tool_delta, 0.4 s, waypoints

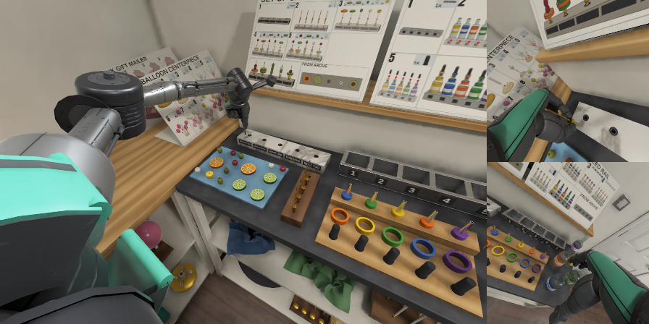R 384 234 88, 0 100 0, 65 0 76, 96, tips 15 -12 123, 21 106 124, 4 106 125, -13 107 122, -28 104 102. L -32 414 691, 7 100 2, 30 -1 -96, 1, tips 15 -35 124, 16 -58 125, 7 -44 67, -10 -41 59, -21 -41 54. Base. Head 41 35. Camera 516, -6 66 75, 100 9 0

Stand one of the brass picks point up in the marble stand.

R500500501 L509488503501501499499t500494498i501506498m500500500r500500500l501500500 B500500500 E497499
